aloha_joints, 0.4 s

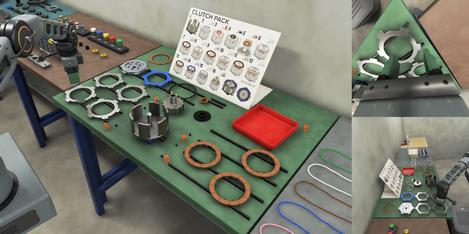R joints -46 67 48 0 63 68, 492 448 76, 1 1 -100, 38 93 1, 57. Torso joints 577. Base. Camera 123 -631 703, 50 60 -62, 76 -65 -1
[-0.803, 1.178, 0.846, -0.002, 1.107, 1.191, 0.61, 0.577, 0.000, 0.000, 0.000]

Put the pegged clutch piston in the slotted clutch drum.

[-0.802, 1.183, 0.838, -0.001, 1.111, 1.189, 0.61, 0.577, 0.065, 0.000, -0.001]
